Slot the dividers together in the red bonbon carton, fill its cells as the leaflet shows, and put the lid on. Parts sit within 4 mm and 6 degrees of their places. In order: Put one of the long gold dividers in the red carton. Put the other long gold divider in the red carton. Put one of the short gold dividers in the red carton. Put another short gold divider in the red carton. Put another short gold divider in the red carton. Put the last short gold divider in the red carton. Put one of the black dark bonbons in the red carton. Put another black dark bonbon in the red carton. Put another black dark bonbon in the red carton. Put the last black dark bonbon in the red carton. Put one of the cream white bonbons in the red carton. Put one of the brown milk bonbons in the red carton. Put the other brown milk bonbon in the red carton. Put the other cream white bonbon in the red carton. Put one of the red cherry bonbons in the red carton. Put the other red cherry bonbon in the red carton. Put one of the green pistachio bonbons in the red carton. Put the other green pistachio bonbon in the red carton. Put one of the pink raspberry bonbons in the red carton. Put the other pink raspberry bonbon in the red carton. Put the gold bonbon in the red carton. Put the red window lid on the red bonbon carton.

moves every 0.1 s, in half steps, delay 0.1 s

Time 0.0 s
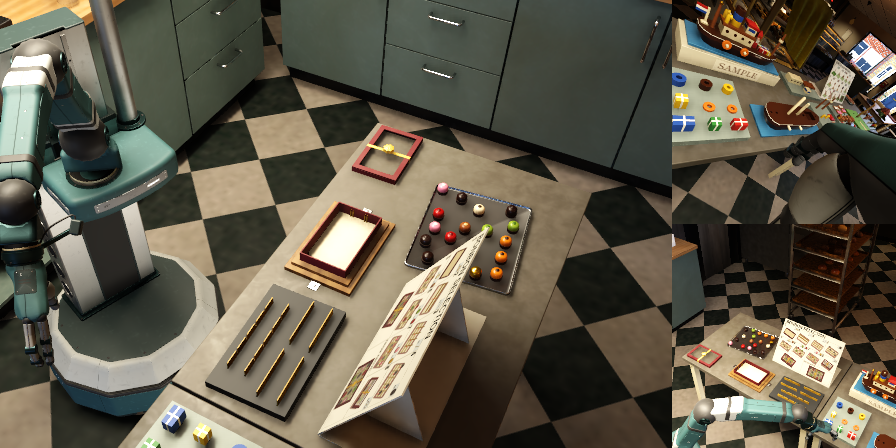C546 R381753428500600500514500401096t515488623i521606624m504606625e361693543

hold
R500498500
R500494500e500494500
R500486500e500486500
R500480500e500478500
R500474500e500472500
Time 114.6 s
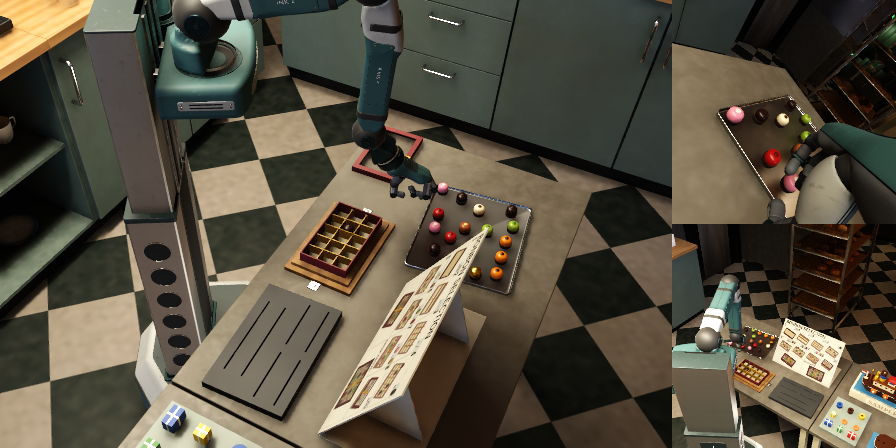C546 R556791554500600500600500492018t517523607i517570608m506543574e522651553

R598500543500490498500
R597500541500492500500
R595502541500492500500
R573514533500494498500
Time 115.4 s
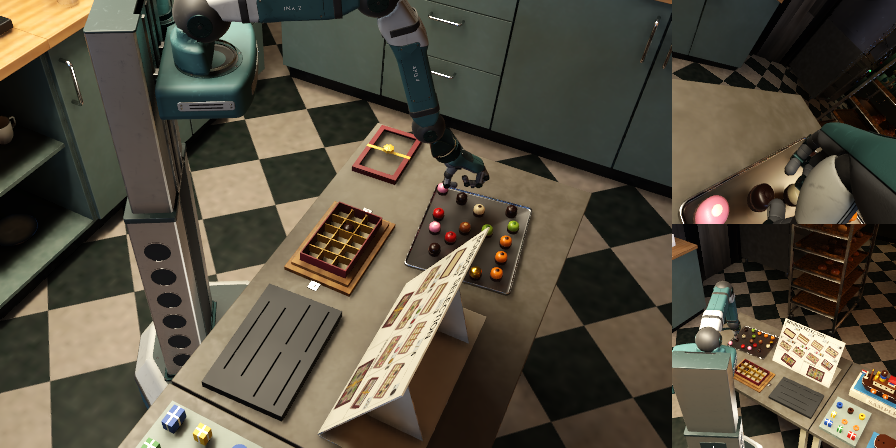C546 R588796568500600500600500502018t517523607i517570608m506543574e525662562

R498500500500500500500
hold
hold
hold
R500516500
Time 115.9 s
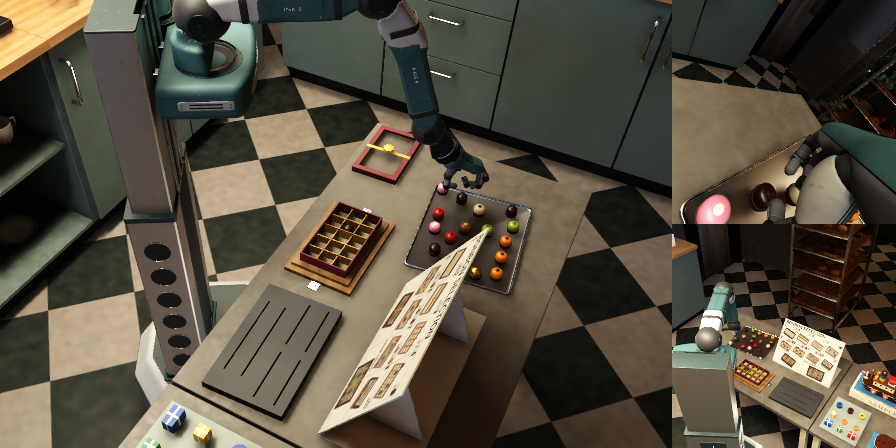C546 R588797568500600500600500502018t517523607i517570608m506543574e525663562

R502532500
R502538500
R500534500
R500520500
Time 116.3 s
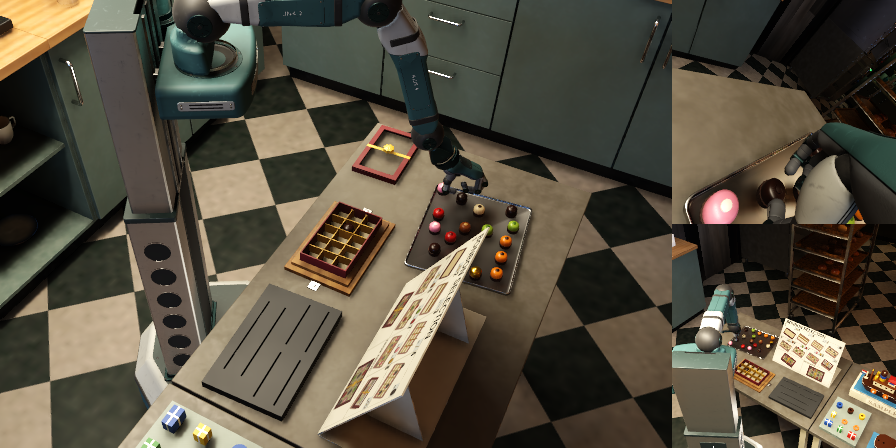C546 R588802568500600500600500502018t517523607i517570608m506543574e525668562

hold
hold
Rt501506500i501494500
Rt501505500i500499500
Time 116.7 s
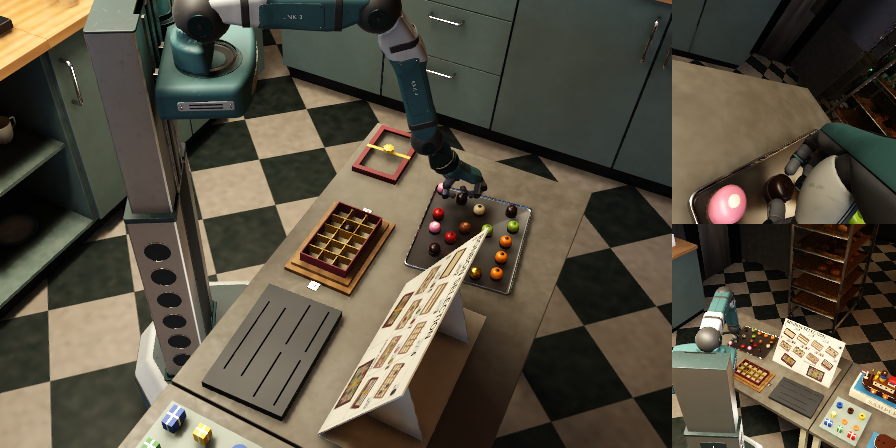C546 R588805568500600500600500502018t517523607i517570608m506543574e526671562

Rt500503499i500497499m500500498
Rt500507500i500495500m500500501
Ri500495500m500500501
Rt500497500i500500501
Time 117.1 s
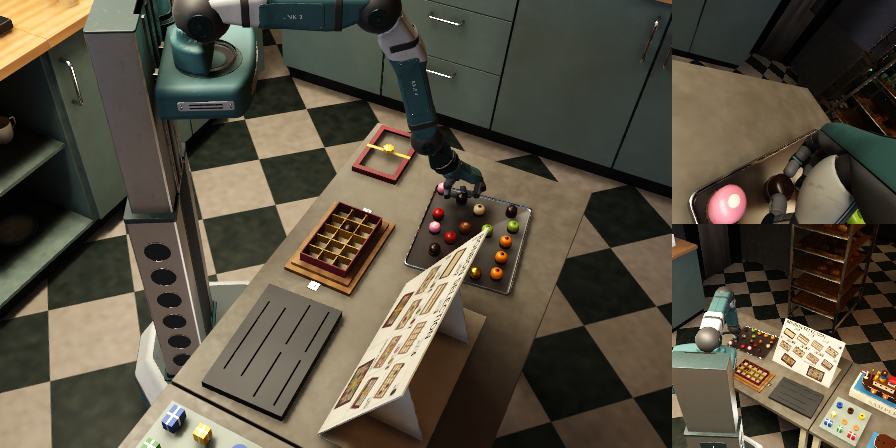C546 R588805568500600500600500502011t517529607i517566608m506543574e526671562

Rt500498498i500498498m500500499
Rt500499498m500500497
Rt500502499i500497499
Rm500500497
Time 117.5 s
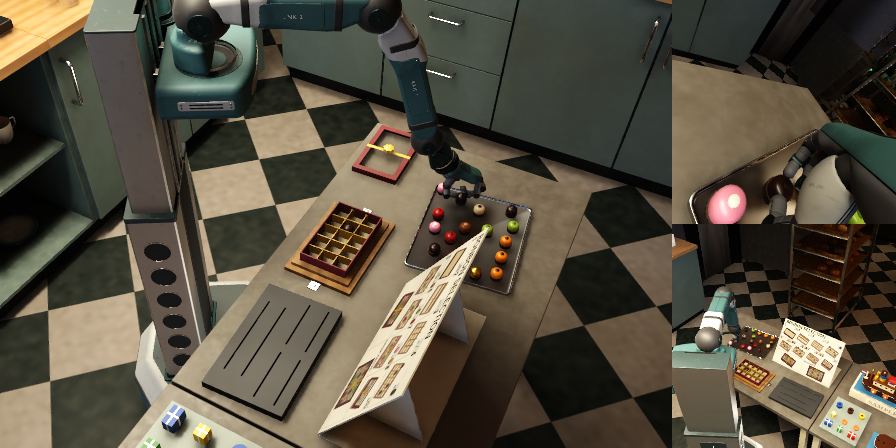C546 R588805568500600500600500502012t517527606i518565607m506543573e526671562

Rm500500497
Rt501503499i501497499m500500497
R500498500m500500497
R500484500m500500497
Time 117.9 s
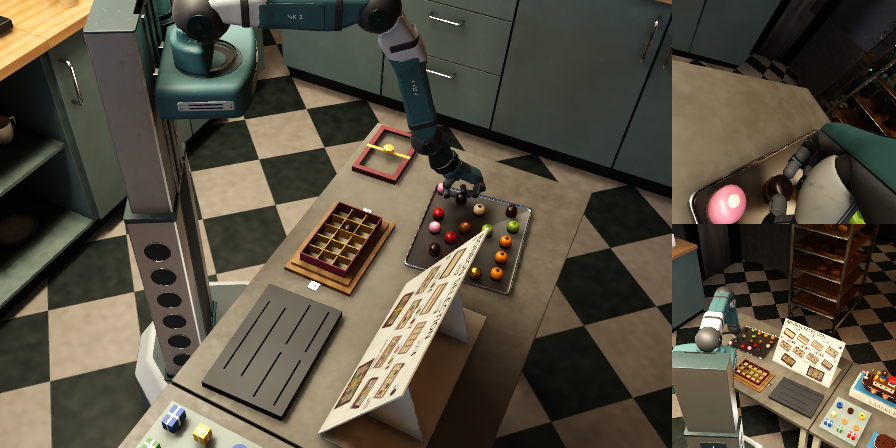C546 R588805568500600500600500502011t517528606i518565608m506543569e526671562

R498462500m500501498
R490434495
R475420486500502500500
R445442467500506500500
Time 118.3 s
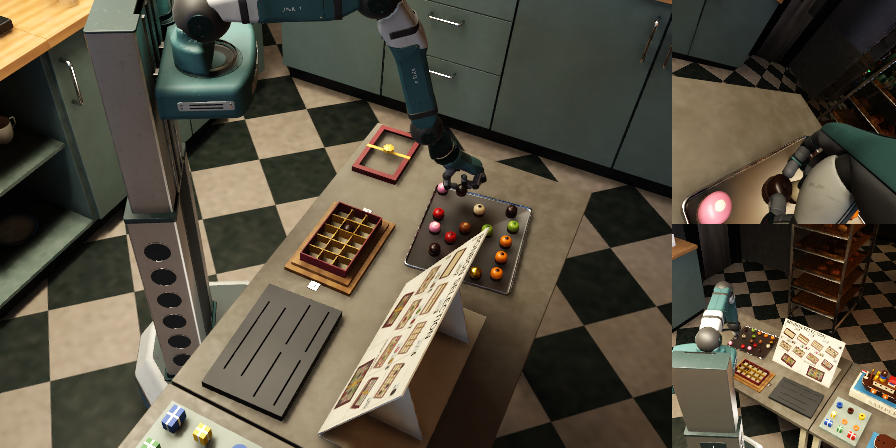C546 R586794567501600500600499502011t518528606i518565608m506544567e525663562

R416476452500510502500
R403496445500512502500
R401498443500514500500
R399498440500516500500
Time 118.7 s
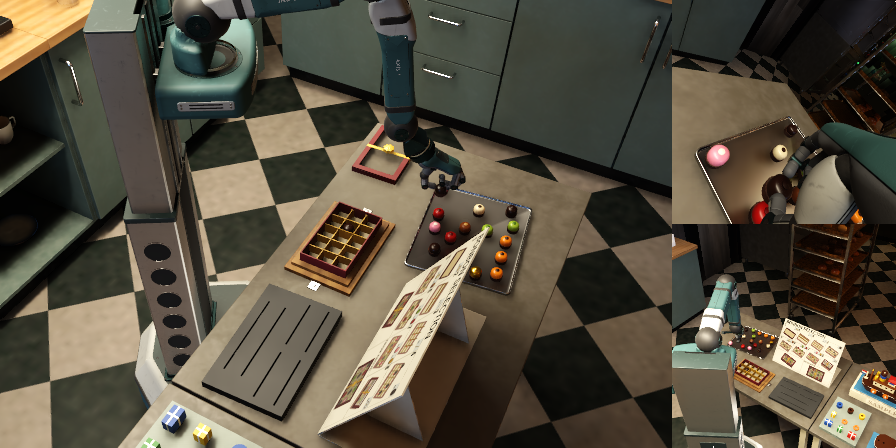C546 R569789557501600500600499495011t518528606i518565608m506544567e523651557

R399500440500516502500
R399500440500518502500
R401498439500520502500
R401498439500522500500
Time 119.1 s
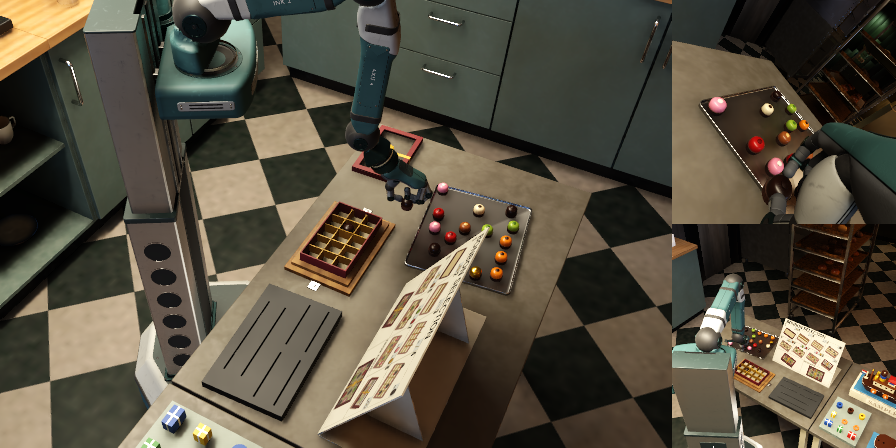C546 R547789545500600500598500482011t518528606i518565608m506544567e521648547

R399500438500524500500
R399500438500524502500
R399500438500526502500
R399502440500530500500
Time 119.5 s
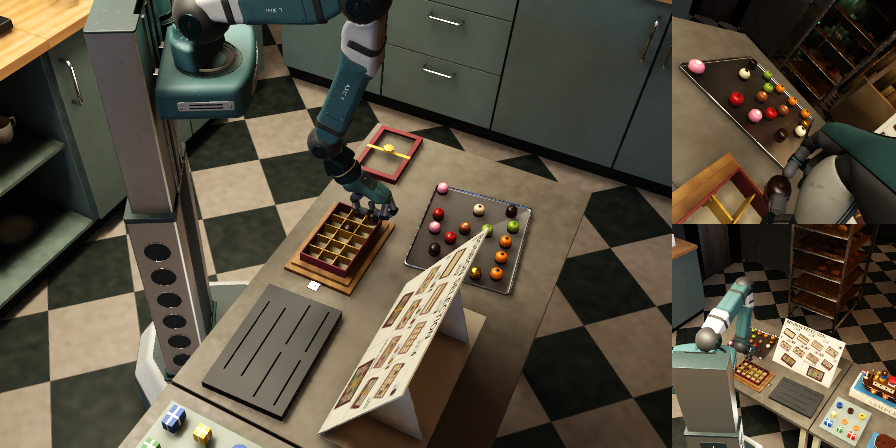C546 R529788534501600500594500467011t518528606i518565608m506544567e518649533

R405504443500530500500
R424508455500524502500
R447514467500518502500
R472524481498510500500
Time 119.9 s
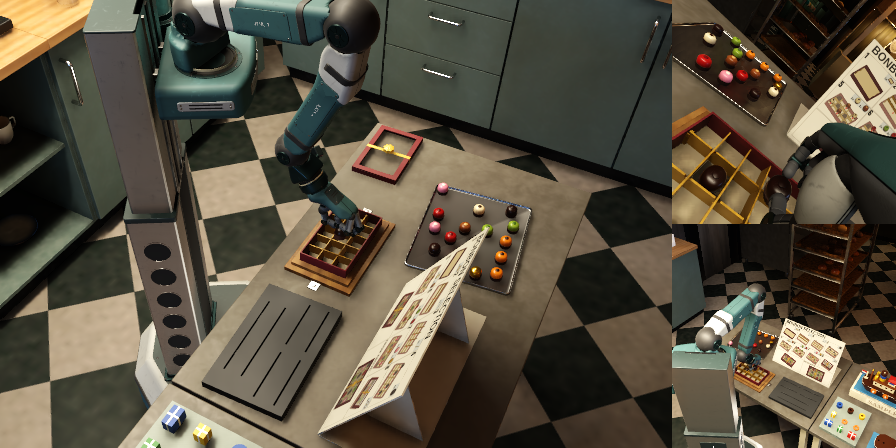C546 R509789522500600500585500447011t518528606i518565608m506544567e512654517

R489530491
R498532496
R500532498
R502526500
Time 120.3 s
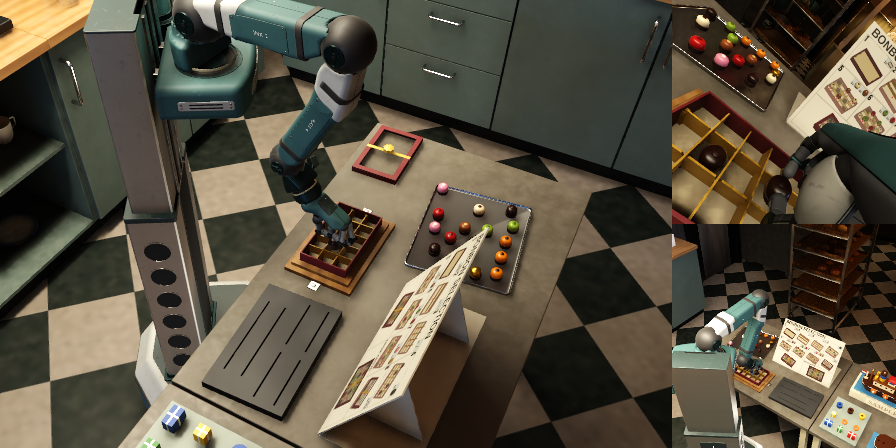C546 R506796520500600500583500444011t518528606i518565608m506544567e510662513

R502520502
R502510502
hold
hold
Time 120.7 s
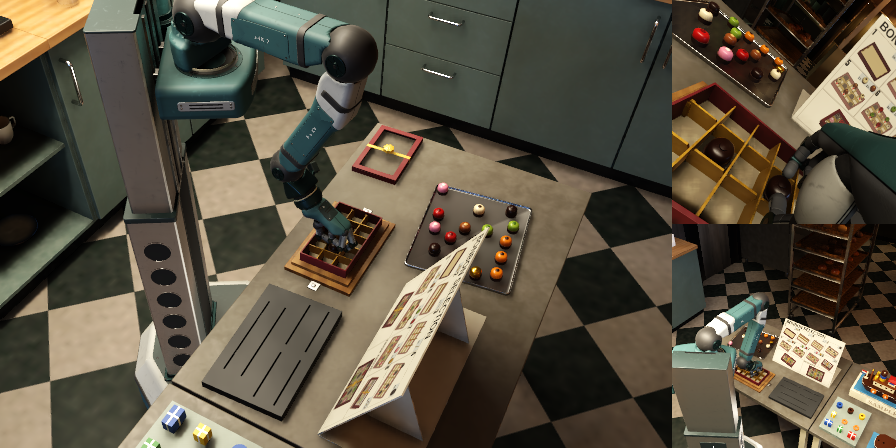C546 R507799520500600500583500444011t518528606i518565608m506544567e511666513

R500500502500498500500t500501499
Rt500501500i500499500
Rt500499500i500501500
Rt500496500i500503500
Rt499494501i499505500
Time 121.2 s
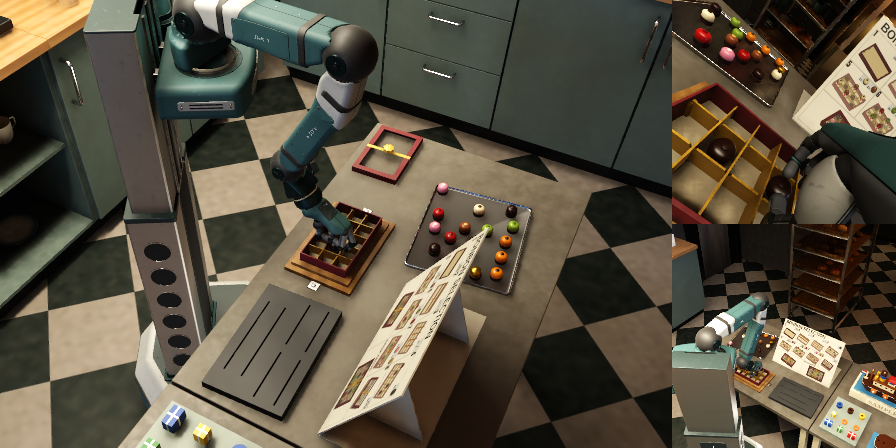C546 R507799521500600500584500445011t518528606i518565608m506544567e511666513

Rt499496500m500499503
Ri499503500m500499505
Rm500500506
R500496500
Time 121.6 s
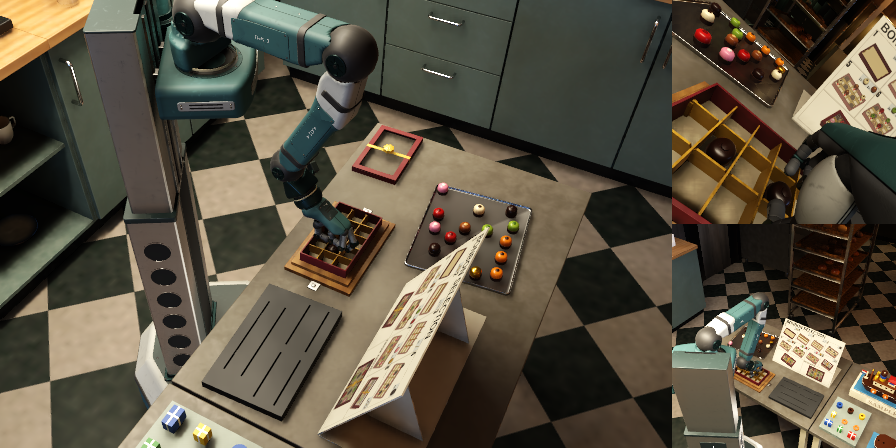C546 R507799521500600500584500445018t517523606i517570608m506543570e511666513

R500482498m500500503
R506468499
R536466501500492500500
R572470505500486500500
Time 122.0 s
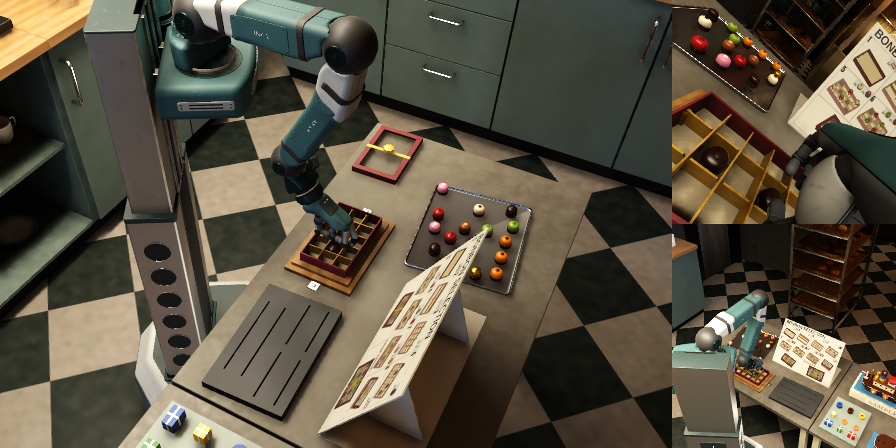C546 R507796521500600500584499445018t517523606i517571608m506543574e511662514

R598482505500482500500
R608494506500482500500
R612498506502484500500
R612498506502486500500
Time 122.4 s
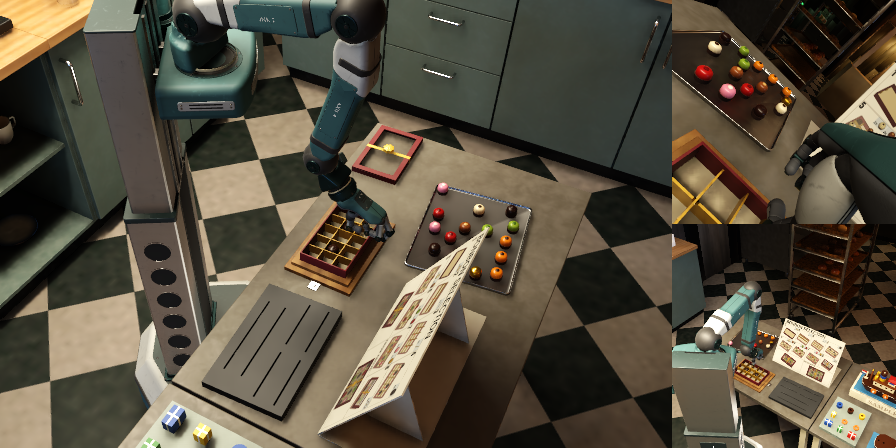C546 R529792522500600500590500457018t517523606i517571608m506543574e514653523

R612498508500486500500
R612498510500486500500
R610500508500488498500
R602506507500492498500
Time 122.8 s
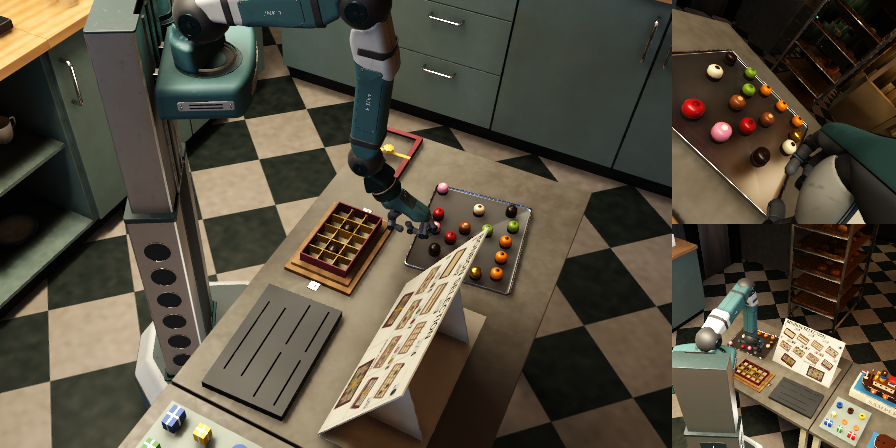C546 R553792523499600500594500466018t517523606i517571608m506543574e517651531

R568520506500494500500
R530532505
R508524501
hold
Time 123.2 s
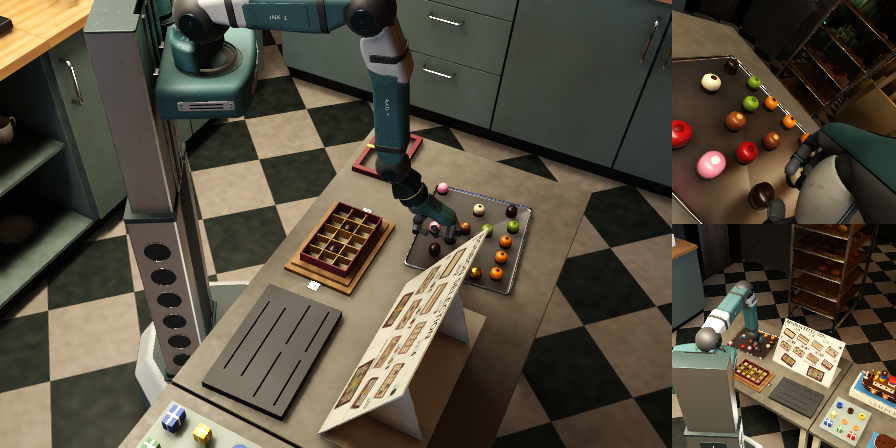C546 R565796524499600500595501470018t517523606i517571608m506543574e520656535

hold
hold
R502518500
R504534498
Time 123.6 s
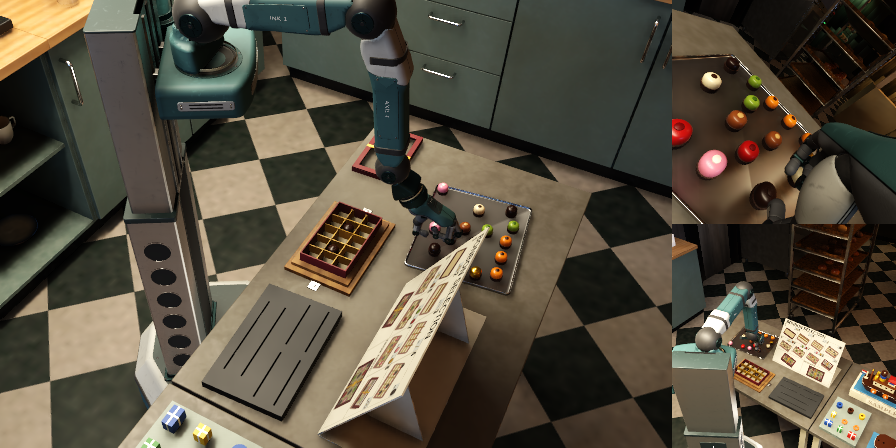C546 R565797524500600500595500470018t517523606i517571608m506543574e520658535

R502538498
R500532500
R500520500
hold
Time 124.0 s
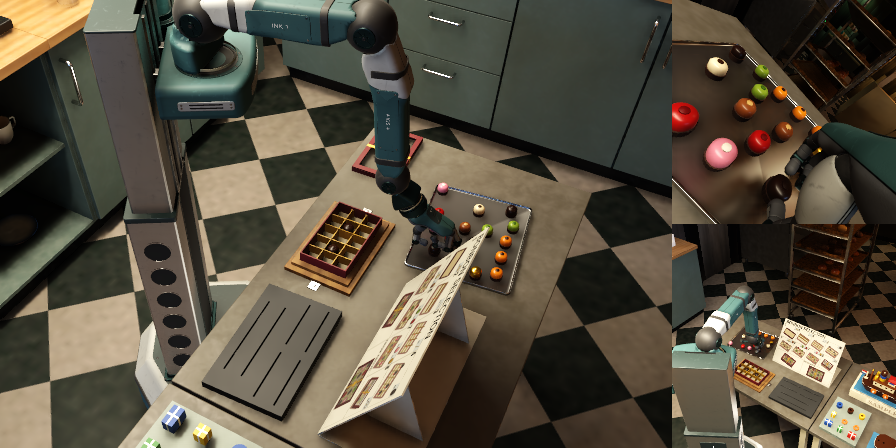C546 R565805524500600500595500470018t517523606i517571608m506543574e521665534

hold
hold
Rt501511500i501489500
Rt500502500i500498499m500500499
Rt500503500i500496500m500500501
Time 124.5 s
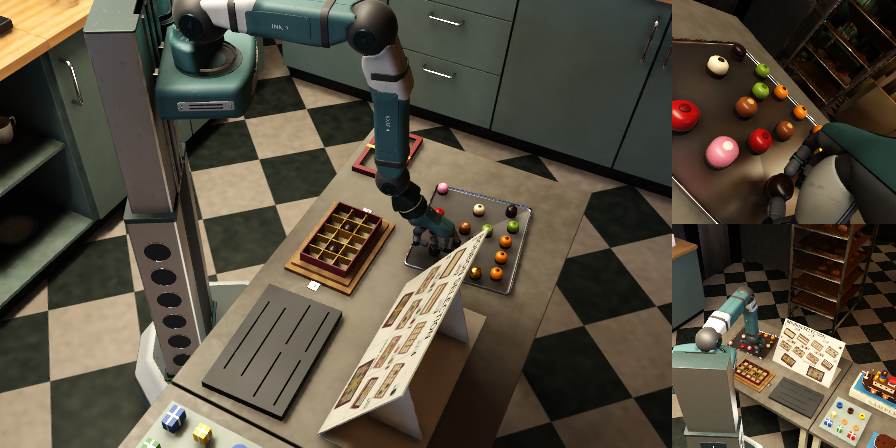C546 R566805524500600500595500470012t517528606i517566608m506543574e521666534

R500500502t500497499
Rt500500499i501495499m500500498
hold
Rm500500497
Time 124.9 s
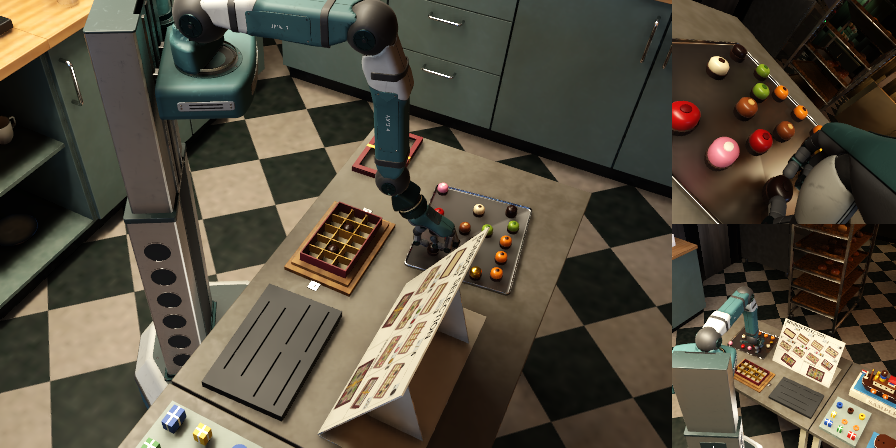C546 R566805524500600500595500470012t517526606i518564608m507543573e521666534

Rt500502500i500497499m500500497
Rm500500497
Rm500500497
R500492500t500502499m500500497
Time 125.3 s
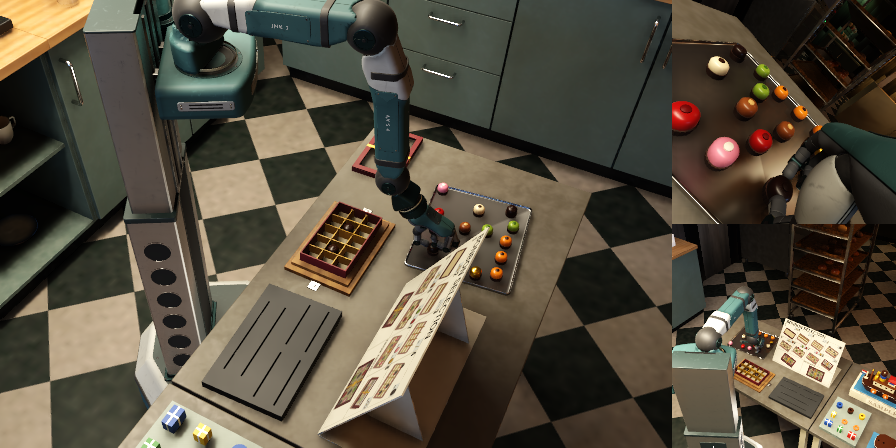C546 R566805524500600500595500470012t517527606i518564608m507543569e521665534

R500476500
R496452502
R489426505
R468430515500500500500
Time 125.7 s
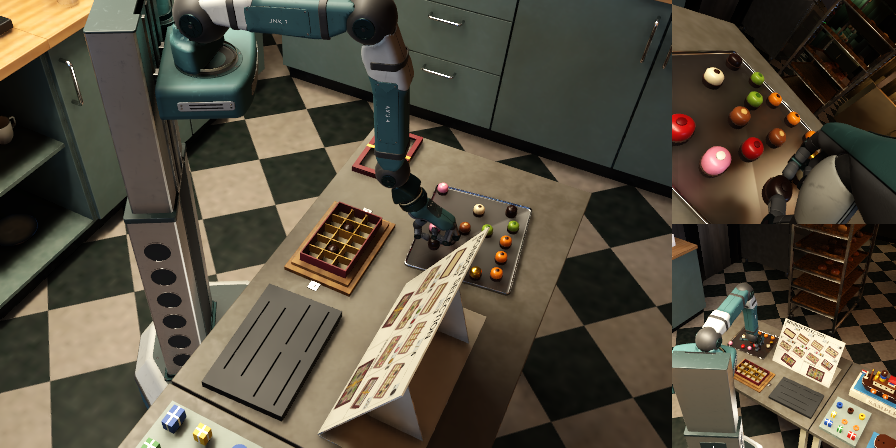C546 R565797524500600500595500470011t517527607i518564608m507543567e521660535

R435456530500498500500
R412480542500496500500
R403492545
R401498545500496502500
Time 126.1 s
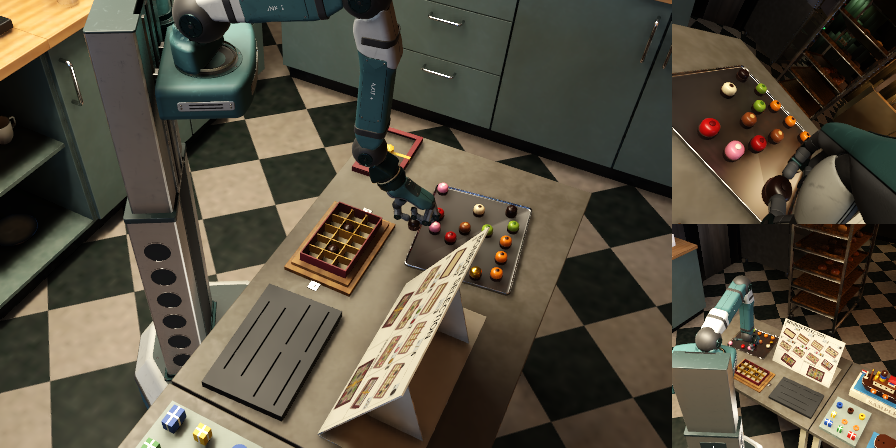C546 R550788531501600500596499471011t517527606i518564608m507543567e518648536

R403500545500496502500
R418504539500496500500
R441512529
R464520519
